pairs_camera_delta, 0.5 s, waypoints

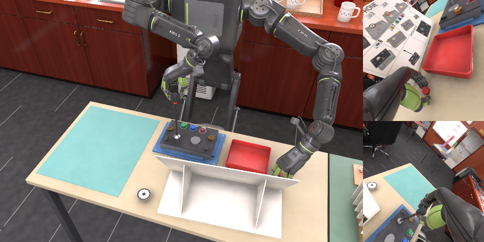R -22 -90 1114, 2 72 69, -99 -6 9, 14, tips 15 32 124, 24 61 125, 7 61 125, -10 40 62, -21 39 56. L 381 201 1183, 2 72 69, 89 -33 31, 26, tips 15 -26 124, 24 -67 125, 7 -67 125, -10 -42 58, -22 -41 52. Base. Camera 1789, -2 -72 -69

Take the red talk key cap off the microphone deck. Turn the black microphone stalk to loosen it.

R: position x=+0 y=+0 z=+0 rotation rx=-1.0 ry=-24.1 rz=-23.3 grip=-13 thumb thumb_x=+0 thumb_y=+10 thumb_z=-3 index index_x=-1 index_y=-5 index_z=-1 middle middle_x=+0 middle_y=-6 middle_z=-2 ring ring_x=+0 ring_y=+1 ring_z=-5 little little_x=+0 little_y=+1 little_z=-4 | L: position x=-6 y=-25 z=-18 rotation rx=+0.0 ry=+0.2 rz=-0.3 grip=+5 thumb thumb_x=-1 thumb_y=+1 thumb_z=+0 index index_x=+0 index_y=-3 index_z=+0 middle middle_x=+0 middle_y=-3 middle_z=+0 ring ring_x=+0 ring_y=+1 ring_z=+7 little little_x=+0 little_y=+1 little_z=+5 | base forward=+0 left=+0 turn_left=+0.0
